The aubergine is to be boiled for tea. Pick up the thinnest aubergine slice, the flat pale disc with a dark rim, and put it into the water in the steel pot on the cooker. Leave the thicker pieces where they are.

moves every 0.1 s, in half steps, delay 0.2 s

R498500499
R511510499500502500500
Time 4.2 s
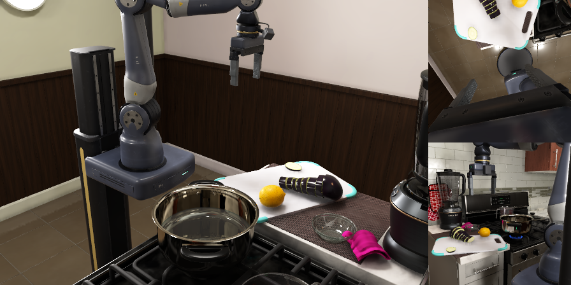C523 R519571540500600500440500420110e437514558

R527524500500504500460
R548544501500508500460
R567562500500512500460
R577572502500512500500
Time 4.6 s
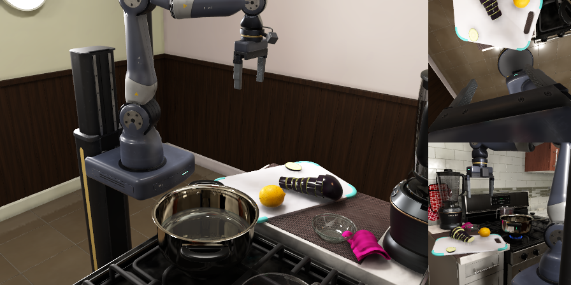C523 R525576540500600500437500422100e443514557

R579576502501512498500
R575576501501512498500
R573576500501512498500
R569580501501514498500
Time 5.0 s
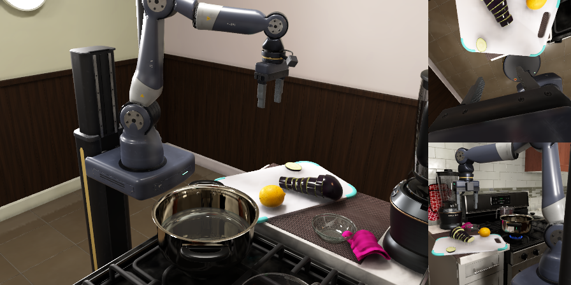C523 R543593541500600500430500429069e462518554

R565584502501514498500
R556588501500512500500
R546592500498512499500
R532584500499512497500
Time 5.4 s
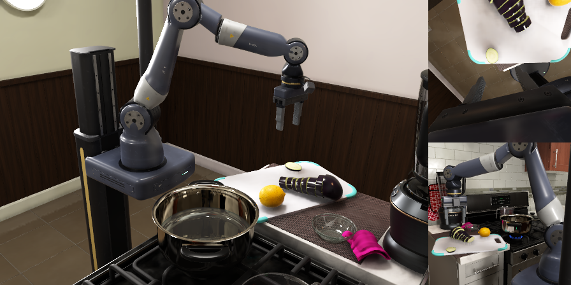C523 R557612541499600500423499436069e479525552

R515568499501512498500
R504550499501512498500
R501534498501510498500
R498516499
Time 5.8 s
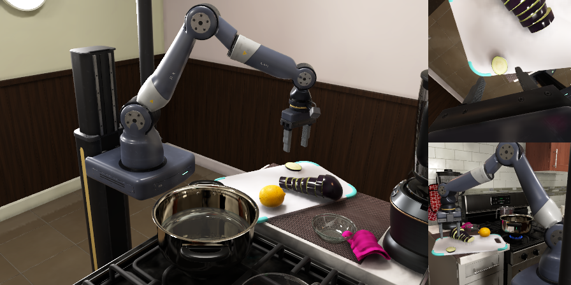C523 R563629541500600500417500444069e488531551

R496506499
R496502499500500500500
R498500499
hold
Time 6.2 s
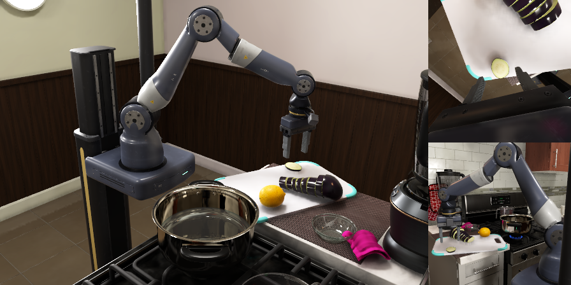C523 R562630541500600500416500445069e489531551

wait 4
R494496498
hold
hold
hold
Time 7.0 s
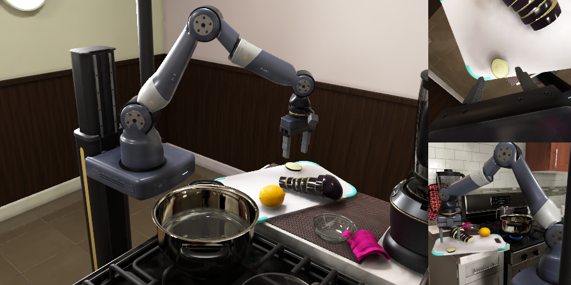C523 R562630541500600500416500445069e489531551

R496518501500500500497
R496536501
R496544501500502500500
R496542499500502500497
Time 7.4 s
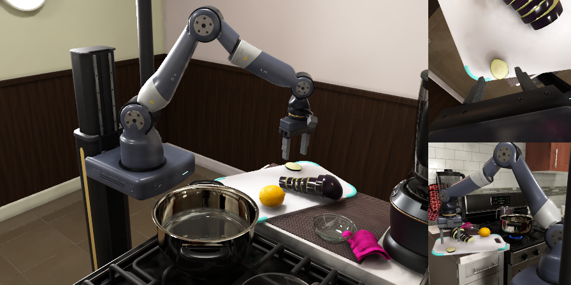C523 R562634541500600500416500445066e490532550

R496532499
R498518499501500498497
hold
R496500499500500500497
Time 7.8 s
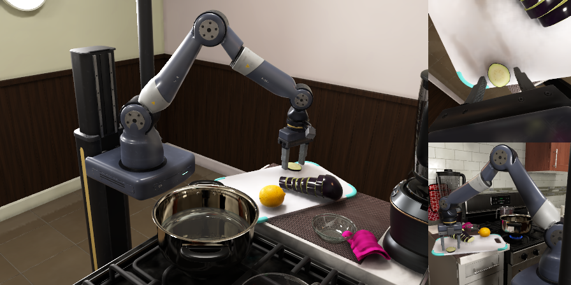C523 R562642541500600500416500446060e493535550

hold
R498498499500500500497
hold
R498500499500500500497
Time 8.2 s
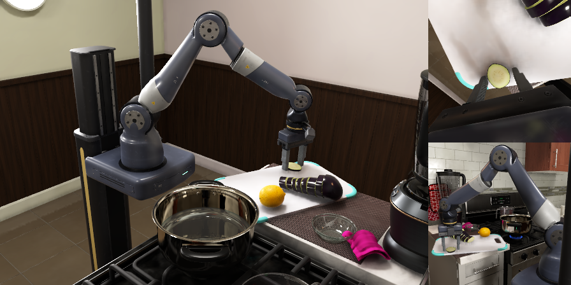C523 R562642541500600500416500446054e493535550

hold
R498498499500500500497
hold
R498498499500500500497
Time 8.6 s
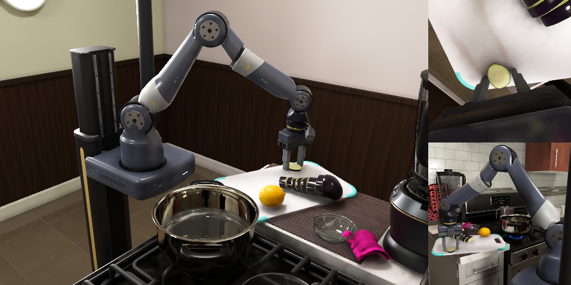C523 R562642541500600500416500446048e494535550

hold
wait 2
R496492499
R496478499
R497460497
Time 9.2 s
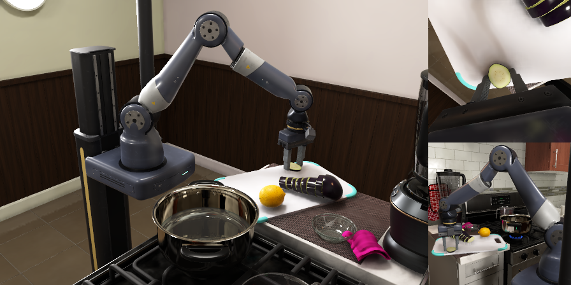C523 R562641541500600500416500446046e493535550

R494444494
R491440489
R489450488
R492468491
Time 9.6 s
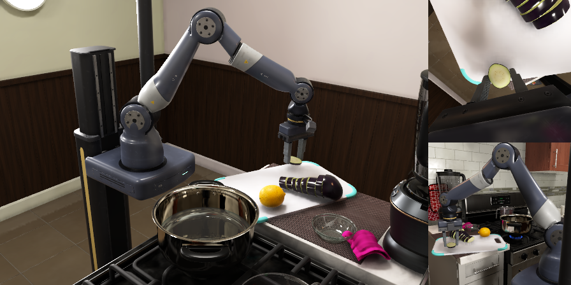C523 R561632540500600500416500446046e488531550

R495486496
hold
hold
R498498499
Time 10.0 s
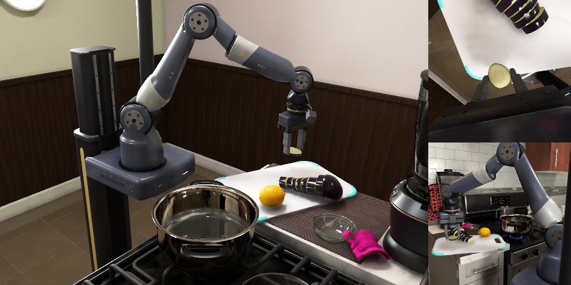C523 R560627539500600500416500446046e486530550

R497496497
R488486484
R477474467
R462466448
R450462432
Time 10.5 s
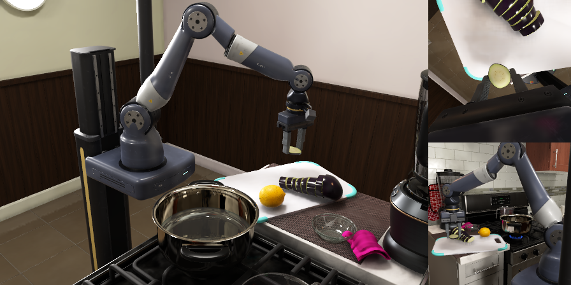C523 R558624535500600500416500446046e484528549

R444464419
R441470416
R441474414
R441476414
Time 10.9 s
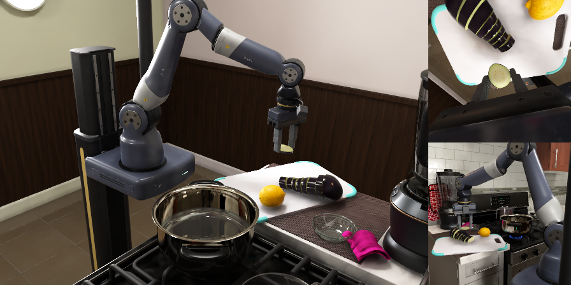C523 R546617519500600500416500446046e474524544

R440478413
R440482413
R441484414
R441486414
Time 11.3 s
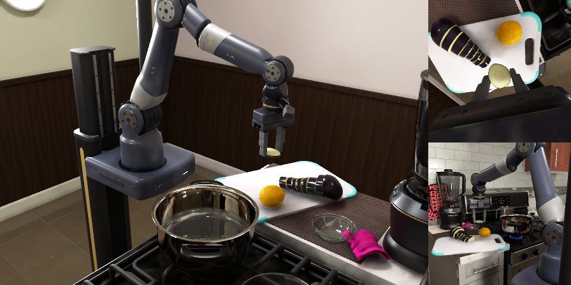C523 R533612500500600501416500446046e467521539

R440490413
R438492413
R440492413
R441494414
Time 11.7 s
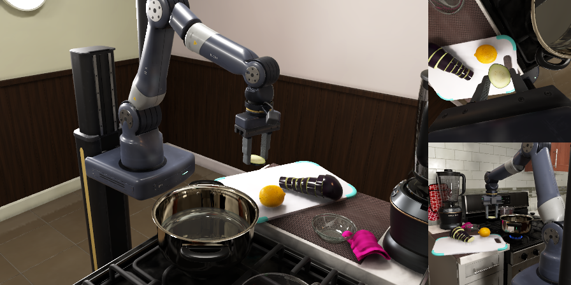C523 R520610481500600501416500446046e462521533

R441498414
R440502413
R440506413
R441512416498500499500
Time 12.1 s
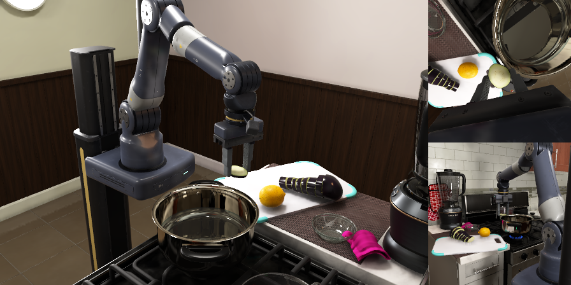C523 R506610460500600501416500446046e460524525

R443524417
R447538424
R459558443
R474570464
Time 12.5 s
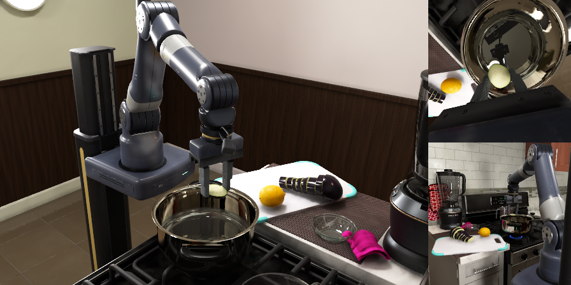C523 R495615444500600500416500446046e458529514

R487566483
R495556496
R497538501
R499522502
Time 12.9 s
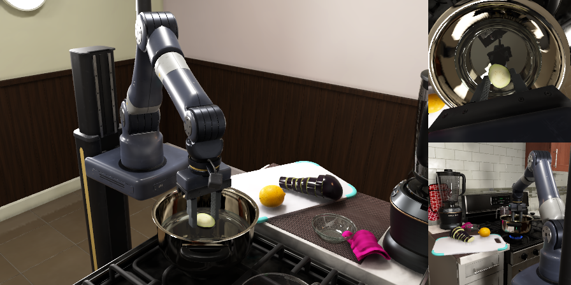C523 R491631438500600500416500446046e459534507

R499508502
hold
hold
hold
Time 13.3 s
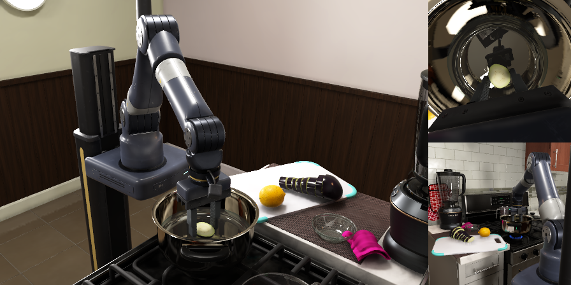C523 R491633439500600500416500446046e460534506

hold
R499500502
R501500503
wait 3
R497498501500500500527
hold
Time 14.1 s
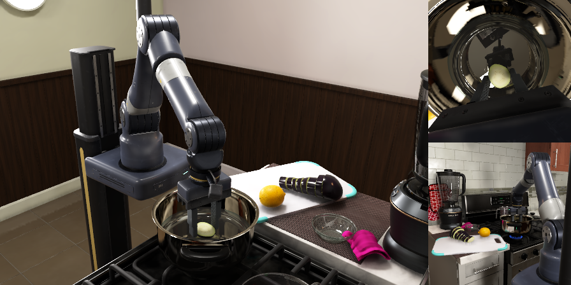C523 R492633439500600500416500446046e460534506

hold
hold
hold
hold
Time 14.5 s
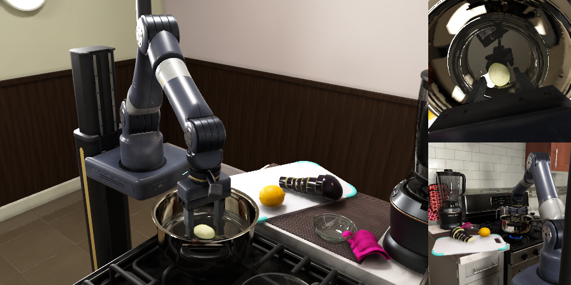C523 R492633439500600500416500446071e460534506

R499486502
R499464502
R499434502
R496408505
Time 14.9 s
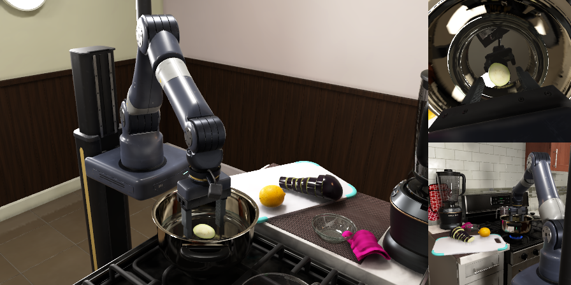C523 R492629439500600500416500446073e459533507

R494396511
R493398515
R493416517
R491434516
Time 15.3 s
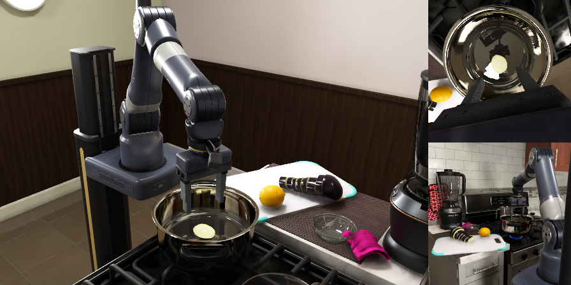C523 R491608441500600500416500446073e456528514

R491456514
R496480507
hold
hold
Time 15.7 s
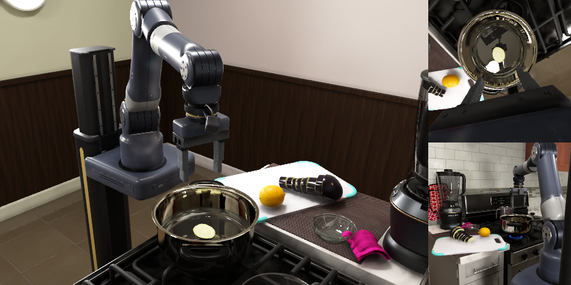C523 R489598443500600500416500446073e454525518

hold
hold
hold
hold
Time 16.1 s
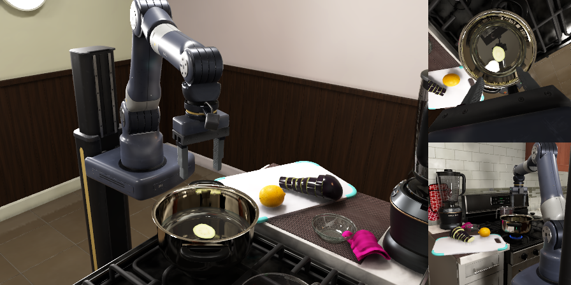C523 R490598443500600500416500446073e454525518

hold
hold
hold
hold
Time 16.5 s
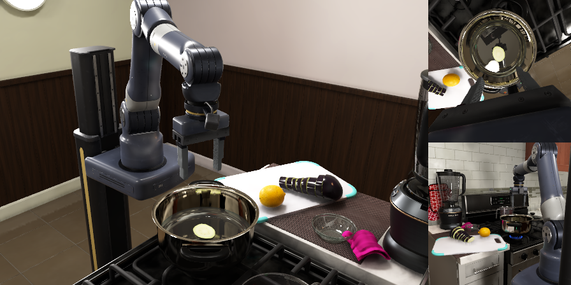C523 R490598443500600500416500446073e454525518

hold
hold
hold
hold
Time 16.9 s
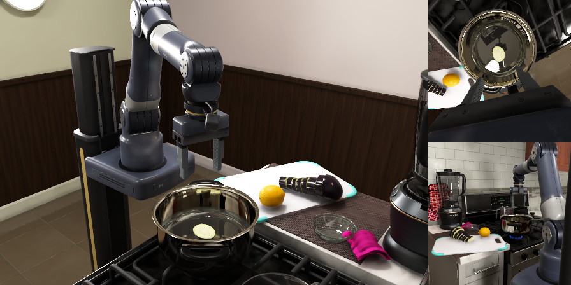C523 R490598443500600500416500446073e454525518

hold
hold
hold
hold
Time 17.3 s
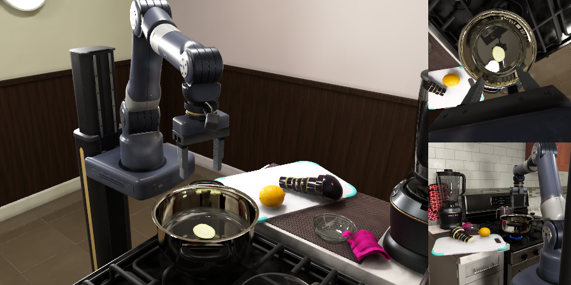C523 R490598443500600500416500446073e454525518

done
